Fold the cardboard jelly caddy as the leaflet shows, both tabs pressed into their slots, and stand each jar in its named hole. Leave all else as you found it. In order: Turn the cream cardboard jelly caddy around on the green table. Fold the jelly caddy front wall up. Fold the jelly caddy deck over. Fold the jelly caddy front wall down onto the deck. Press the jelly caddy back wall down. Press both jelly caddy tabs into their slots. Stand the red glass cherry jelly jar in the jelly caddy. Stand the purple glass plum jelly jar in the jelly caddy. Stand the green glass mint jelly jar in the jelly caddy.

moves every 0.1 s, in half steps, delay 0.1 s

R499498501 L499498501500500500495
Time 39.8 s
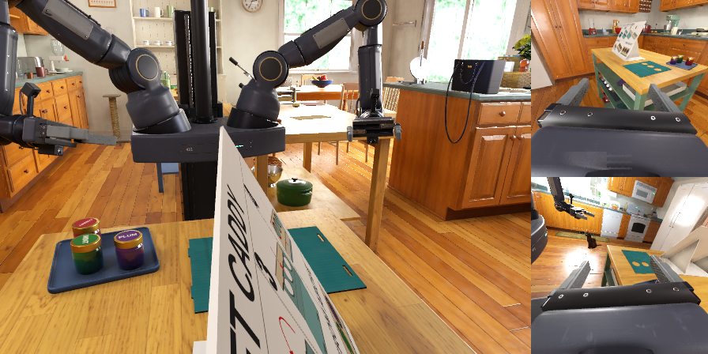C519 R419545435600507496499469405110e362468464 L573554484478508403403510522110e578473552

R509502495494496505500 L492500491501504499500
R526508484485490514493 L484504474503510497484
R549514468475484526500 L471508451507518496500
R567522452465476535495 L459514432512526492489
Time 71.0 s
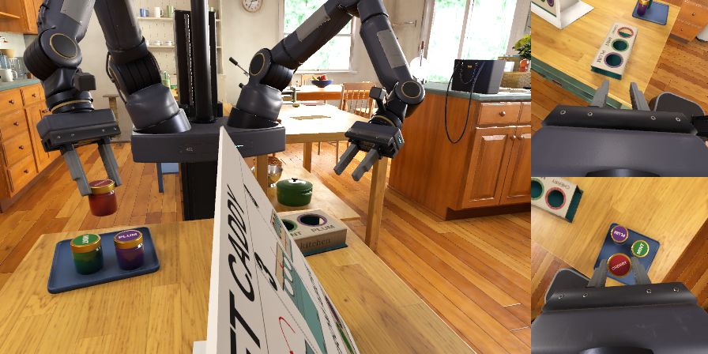C519 R439558392535590475441500419042e416449462 L545563430439562451437500578037e561467506

R617492509500474500500
R614496509500476500500
R617500509499476499500
R614504509499476499500
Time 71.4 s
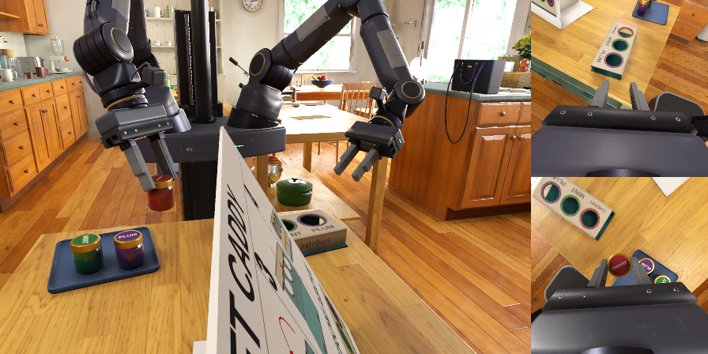C519 R464556394538591482457500410042e428451462 L545563430439562451437500578037e561467506

R611508509500476500500
R609512509500478500500
R597518508499480499500
R569534507500486497500
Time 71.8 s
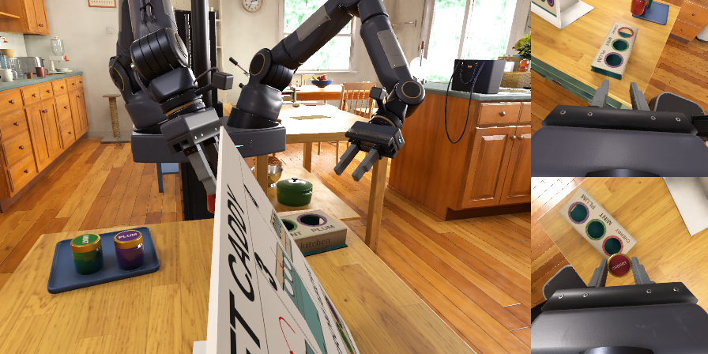C519 R488558395540591489473500404042e440457460 L545563430439562451437500578037e561467506

R532544503500494497500
R508532500499498499500
R499510501
R497498503500500500500
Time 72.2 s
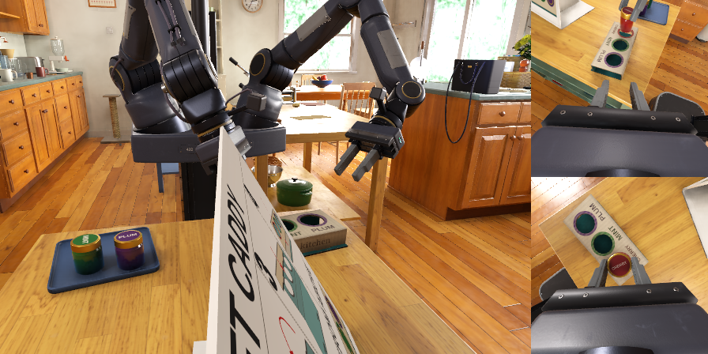C519 R498566396542590491480500402042e446464456 L545563430439562451437500578037e561467506

hold
hold
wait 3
R496498501
hold
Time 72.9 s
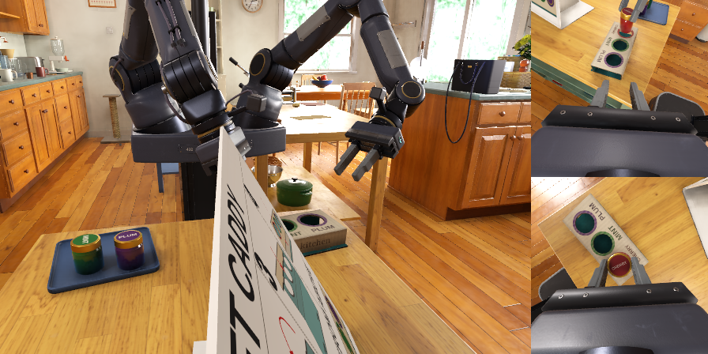C519 R498566396542590491480500402042e446464456 L545563430439562451437500578037e561467506

hold
hold
R497508503
R496522504
R496532504
